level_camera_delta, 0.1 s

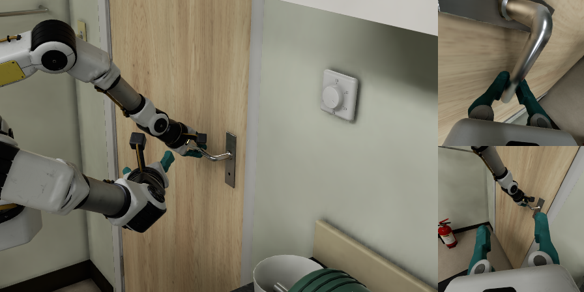R -128 484 1020, -6 8 100, 92 -38 8, 72. L -40 624 1422, 58 62 53, -48 79 -40, 6. Camera 1639, 1 40 92, 100 -2 0

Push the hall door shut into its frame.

R499500499500500500500 L497499496500500501494
